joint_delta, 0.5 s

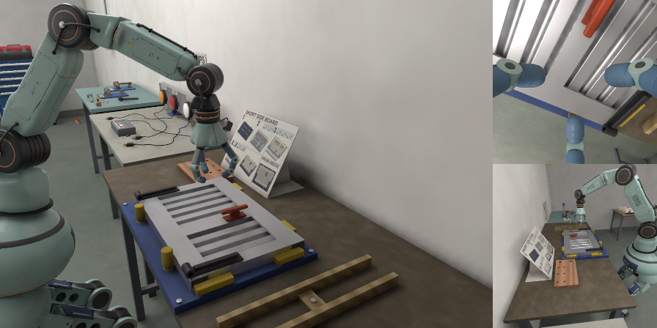R joints 54 22 88 10 63 47, 303 -416 965, 0 -1 -100, -25 -97 1, 56, tips 0 -36 138, 31 18 138, -31 18 138. Torso joints 181. Base. Camera -241 -1129 1347, 64 68 -37, 72 -69 -1

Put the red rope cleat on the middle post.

R501494503498507500501t500500500i500500500m500500500 B500500500
